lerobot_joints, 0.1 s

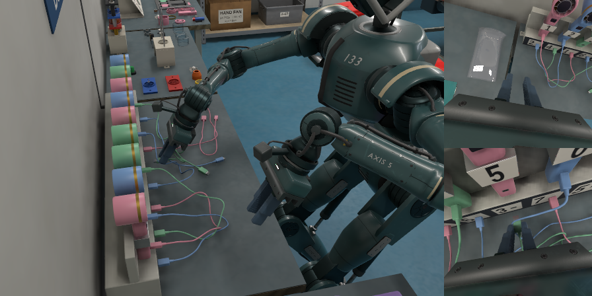R joints 66 25 -73 91 40 -83 64, 580 -90 62, 51 -2 -86, -4 -100 0, 16. L joints 74 83 -58 126 77 -80 42, 436 350 220, 52 0 -86, 0 -100 0, 23. Torso joints 315. Base. Camera 627 926 791, -17 -80 -57, -98 22 -1
{"right_j1.pos": 65.8, "right_j2.pos": 24.7, "right_j3.pos": -73.2, "right_j4.pos": 91.2, "right_j5.pos": 40.4, "right_j6.pos": -82.6, "right_j7.pos": 64.5, "right_grip.pos": 14, "left_j1.pos": 73.8, "left_j2.pos": 83.5, "left_j3.pos": -58.4, "left_j4.pos": 126.2, "left_j5.pos": 76.9, "left_j6.pos": -80.4, "left_j7.pos": 42.1, "left_grip.pos": 21, "t1.pos": 315.0, "forward.pos": 0.0, "left.pos": 0.0, "turn_left.pos": 0.0}

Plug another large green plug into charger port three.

{"right_j1.pos": 64.7, "right_j2.pos": 24.1, "right_j3.pos": -73.9, "right_j4.pos": 88.2, "right_j5.pos": 39.6, "right_j6.pos": -78.8, "right_j7.pos": 61.8, "right_grip.pos": 0, "left_j1.pos": 73.8, "left_j2.pos": 83.5, "left_j3.pos": -58.5, "left_j4.pos": 126.1, "left_j5.pos": 76.9, "left_j6.pos": -80.4, "left_j7.pos": 42.0, "left_grip.pos": 21, "t1.pos": 315.0, "forward.pos": 0.0, "left.pos": 0.0, "turn_left.pos": 0.0}
